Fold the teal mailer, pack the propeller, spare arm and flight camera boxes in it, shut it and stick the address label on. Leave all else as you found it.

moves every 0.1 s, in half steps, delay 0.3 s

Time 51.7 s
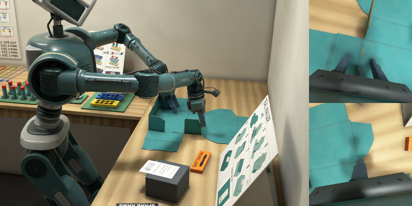C523 R551691624522597496481500402000e496625569 L530701691541591492480500402059e461622746

R454480512499500496500
R451490515497500497500 L503536506500498500471
R447498513497500497500
R443506515497498497500
R443516515500498497500
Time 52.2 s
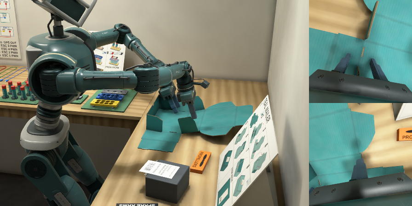C523 R540683627529595494480500402000e495618563 L531701691542590491480500402054e462622746

R446526515499500499500
R449536512499500501500 L497536506
R461544508e501510504
R477546502
R494544497 L497536506501498504469
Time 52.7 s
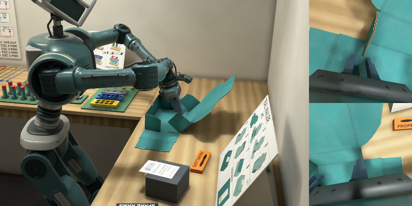C523 R528682630535593494481500402000e495616561 L531701691543590491480500402032e462622746

hold
R510538493499502501500
hold
hold
hold
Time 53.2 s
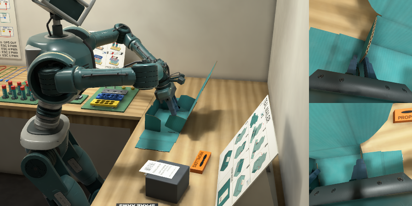C523 R524683631534594494481501402000e495616562 L531701691543590492481500402010e462622745

hold
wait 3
R509532495 L497536506501498501500
R507526496 L497536506501498501523
R506520497
R503516500
